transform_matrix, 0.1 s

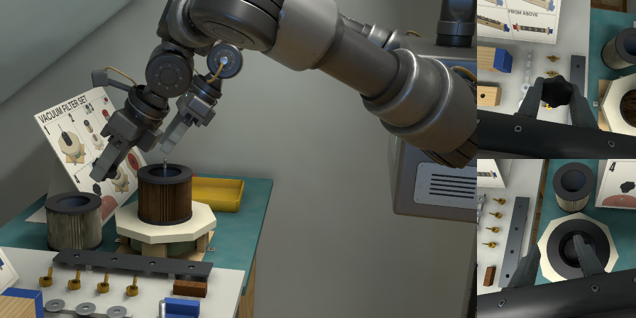R 587 17 247, 53 22 -82, 39 -92 1, 48. L 608 268 266, 55 1 -84, -5 -100 -4, 35. Base. Camera 207 1125 575, 19 -94 -29, -98 -21 4
right matrix: 0.755 0.387 0.530 0.587 0.320 -0.922 0.217 0.017 0.573 0.005 -0.820 0.247; gripper: 0.048
left matrix: 0.836 -0.047 0.546 0.608 -0.060 -0.998 0.006 0.268 0.545 -0.038 -0.838 0.266; gripper: 0.035
base: 0.000 0.000 0.000

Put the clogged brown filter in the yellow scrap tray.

right matrix: 0.740 0.418 0.526 0.583 0.341 -0.908 0.243 0.031 0.579 -0.001 -0.815 0.199
left matrix: 0.837 -0.047 0.546 0.608 -0.060 -0.998 0.006 0.267 0.544 -0.038 -0.838 0.266; gripper: 0.025
